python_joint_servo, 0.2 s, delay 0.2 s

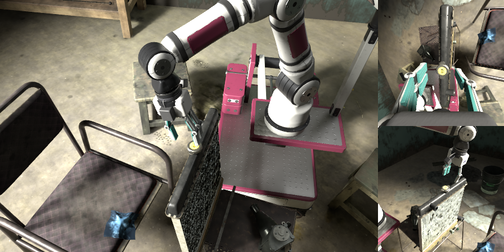R joints 54 19 3 88 12 83 -43, 683 -329 990, 7 27 -96, -16 -95 -28, 62. Torso joints 232. Camera 1231 -218 1696, -63 -12 -77, -17 98 -1
arm.servo_j([0.943, 0.324, 0.060, 1.540, 0.210, 1.451, -0.755])
arm.gripper.move(0.062)
torso.move(0.232)

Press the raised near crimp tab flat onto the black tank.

arm.servo_j([0.905, 0.609, 0.092, 1.186, 0.302, 1.608, -0.678])
